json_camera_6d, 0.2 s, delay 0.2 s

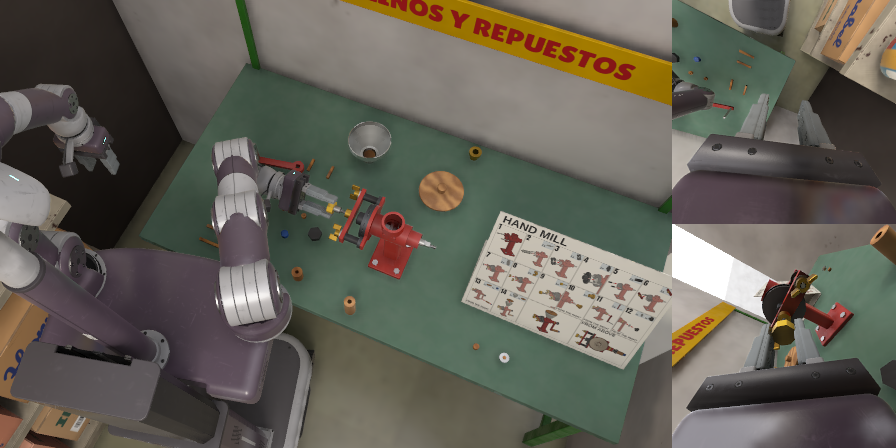R -16 -43 1504, 91 37 -20, -22 83 51, 31. L -501 -127 1319, 4 41 91, -98 -15 11, 42. Base. Camera 1515, -4 -41 -91
{"right": {"position": [-0.016, -0.043, 1.504], "rotation": [-0.356, 0.414, -0.838, -0.222, 0.833, 0.506], "gripper": 0.031}, "left": {"position": [-0.501, -0.127, 1.319], "rotation": [-0.177, 0.898, -0.402, -0.983, -0.147, 0.106], "gripper": 0.042}, "base": [0.000, 0.000, 0.000]}

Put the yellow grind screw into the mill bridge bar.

{"right": {"position": [-0.007, -0.040, 1.502], "rotation": [-0.357, 0.414, -0.837, -0.222, 0.833, 0.507], "gripper": 0.000}, "left": {"position": [-0.501, -0.127, 1.319], "rotation": [-0.177, 0.898, -0.402, -0.983, -0.146, 0.107], "gripper": 0.042}, "base": [0.000, 0.000, 0.000]}
